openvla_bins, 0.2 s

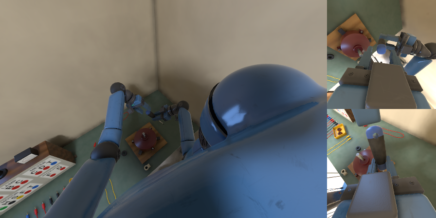R -63 57 859, -82 32 47, 0 -83 56, 27. L -117 8 787, 52 48 71, 85 -30 -43, 52. Base. Camera 951, 0 -56 -83

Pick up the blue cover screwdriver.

128 128 128 128 128 128 48 141 139 145 128 128 128 142 128 128 128
